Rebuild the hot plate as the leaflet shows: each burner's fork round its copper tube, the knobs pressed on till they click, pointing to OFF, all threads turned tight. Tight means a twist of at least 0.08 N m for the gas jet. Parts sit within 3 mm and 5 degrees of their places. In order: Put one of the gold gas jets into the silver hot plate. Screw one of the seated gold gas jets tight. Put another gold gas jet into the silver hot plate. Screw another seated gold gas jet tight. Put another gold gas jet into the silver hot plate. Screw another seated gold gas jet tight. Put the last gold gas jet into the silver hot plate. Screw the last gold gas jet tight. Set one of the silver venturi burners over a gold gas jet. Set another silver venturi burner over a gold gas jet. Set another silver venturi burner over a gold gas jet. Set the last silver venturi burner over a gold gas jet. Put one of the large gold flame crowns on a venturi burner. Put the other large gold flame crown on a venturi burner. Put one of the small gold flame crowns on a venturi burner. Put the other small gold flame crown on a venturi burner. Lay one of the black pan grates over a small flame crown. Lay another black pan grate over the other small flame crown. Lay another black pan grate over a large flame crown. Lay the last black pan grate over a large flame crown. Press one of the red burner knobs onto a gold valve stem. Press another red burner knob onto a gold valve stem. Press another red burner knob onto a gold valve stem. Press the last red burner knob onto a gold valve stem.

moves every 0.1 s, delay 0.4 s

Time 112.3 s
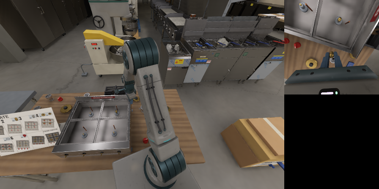C546 R472664383500600501444499583015e494538328 E479546

R482501471500464500500e497495491
R482502471500465500500
R482501471500465500500
R482502472500464500500
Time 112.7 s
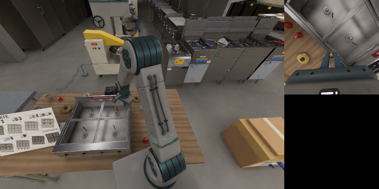C546 R466664373500600500414500551015e495537326 E479546

R483502472500464500500
R483503472500464500500
R483504472500465500500
R483505472499465500500
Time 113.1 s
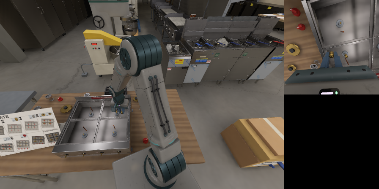C546 R458665360500600501400500497015e494535322 E479546

R483507472499465500500
R484513474500465500500
R486521477500466500500e488513515
R491534486500475500500e483522524
